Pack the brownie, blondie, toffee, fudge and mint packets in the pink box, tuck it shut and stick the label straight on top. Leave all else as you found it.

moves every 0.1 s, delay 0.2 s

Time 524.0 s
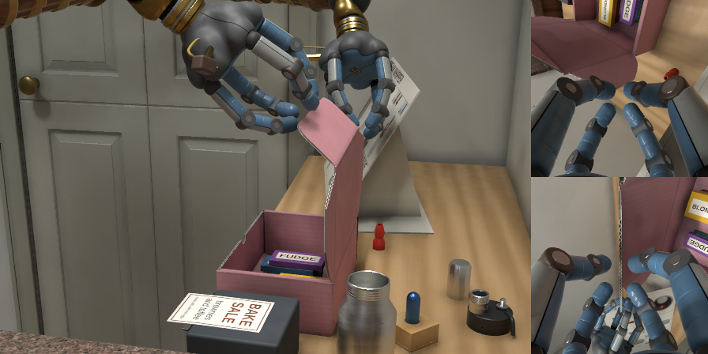C517 R511552490576564507459539583035t500473679i527500679m500527679r474500679e391513404 L540572545501571429432552552021t500521679i520500679m500480679r480500679e456511658

R507508498t500500501i499500500m500499500r502500500
R502504499500500499500t500504500i495500500m500495500r505500500
R499501499i497500501m500497501
R499500499500500499500t500505500i495500500m500495500r505500500
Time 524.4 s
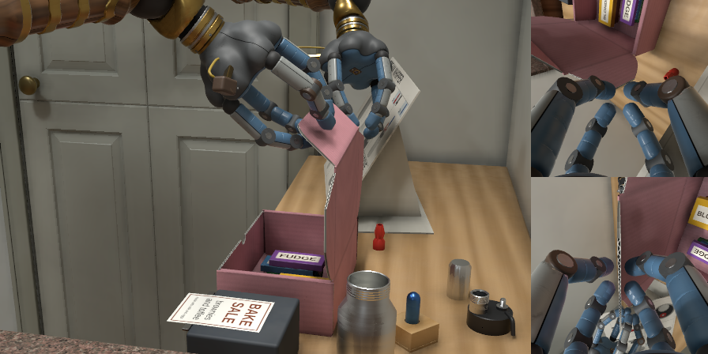C517 R516558488576564507459539582026t500476678i522500678m500522678r479500678e393515405 L540572545501571429432552552021t500521679i520500679m500480679r480500679e456511658

R499500500t500505500i495500500m500495500r506500500
R498500500500500498500t500504500i495500500m500495500r506500500
R498500500499500497500t500505500i495500500m500495500r506500500
R497501500499499495500t500505500i494500500m500494500r507500499
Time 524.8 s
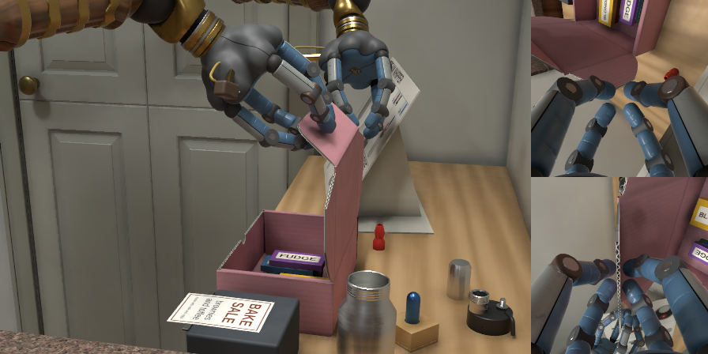C517 R517558488577564507460540582017t500481679i518500679m500518679r483500679e392515405 L540572545501571429432552552021t500521679i520500679m500480679r480500679e456511658

R496503500500499492500t500505500i494500500m500494500r502500499
R494505500499499488500t500501499i497500498m500497498r505500497
R493506500499499484500t500505496i491500494m499491494r512501493
R493506501499499482500t500510493i485499490m499485489r519501489
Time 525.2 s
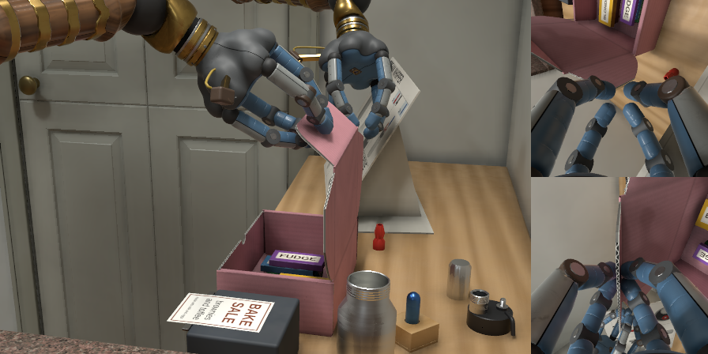C517 R516559488581558508462543582008t500486680i514500680m501514680r487500680e388520406 L540572545501571429432552552021t500521679i520500679m500480679r480500679e456511658

R493507501499499481500t500512493i483499489m499482489r520501488
R493509500497498481500t500511494
R493511500494498482500t500510494
R493514501491498484500
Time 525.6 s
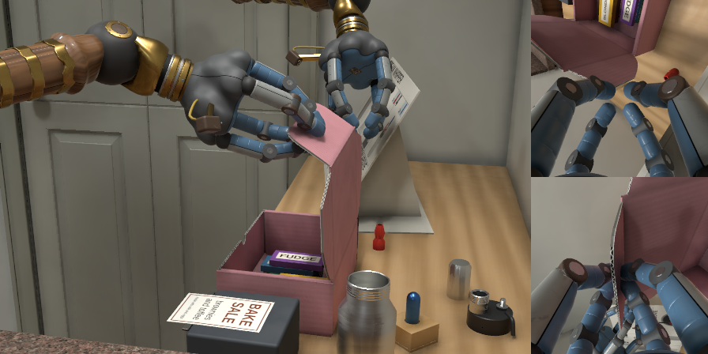C517 R514560489592539508471552580005t500487678i512501678m501512678r488499679e374537410 L540572545501571429432552552021t500521679i520500679m500480679r480500679e456511658

R493516501490498484500
R494517500489498485500
R496517500488499486500e471536541
R499517499489500487500e474535546
